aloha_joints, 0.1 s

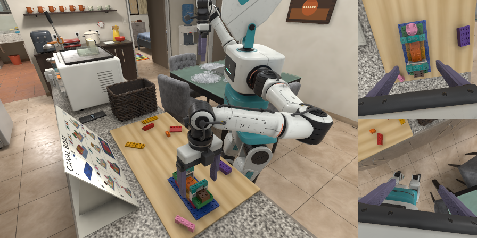R joints 150 36 -99 109 -36 100 -106, 275 -131 333, 0 0 -100, 0 -100 0, 128. L joints 92 91 -82 93 90 -100 -58, 359 563 93, 0 0 -100, -86 -50 0, 110. Torso joints 395. Base. Camera 416 982 601, 0 -85 -52, -100 2 -3
[1.600, 1.592, -1.435, 1.626, 1.575, -1.737, -1.011, 0.86, 2.620, 0.636, -1.731, 1.911, -0.622, 1.742, -1.850, 1.00, 0.395, 0.000, 0.000, 0.000]

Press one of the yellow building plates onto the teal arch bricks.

[1.608, 1.586, -1.424, 1.624, 1.575, -1.756, -0.989, 0.86, 2.620, 0.637, -1.731, 1.912, -0.622, 1.742, -1.850, 1.00, 0.395, 0.000, 0.000, 0.000]
